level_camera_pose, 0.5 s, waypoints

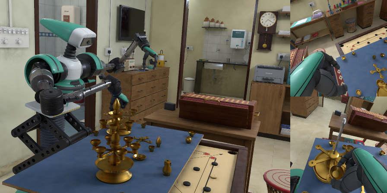R -145 392 1554, -28 93 24, 65 0 76, 21, tips 15 22 124, 15 72 125, 7 45 63, -10 42 56, -22 41 51. L 36 169 1789, -13 93 -34, -93 1 36, 29, tips 14 -16 125, 15 -77 125, 7 -43 74, -10 -41 66, -22 -39 59. Base. Camera 581, 1 20 98, 100 -6 0
R464598639472593524565500576021t500500500i500500500m500500500r500500500l500500500 L509542697487593466407501536029t500500500i500500500m500500500r500500500l500500500 B500500500

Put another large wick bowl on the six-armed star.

R461601639472593525565500576006t502514497i502486497m500499501 L509542697487593466407501536030t500499500i500501500l500499500
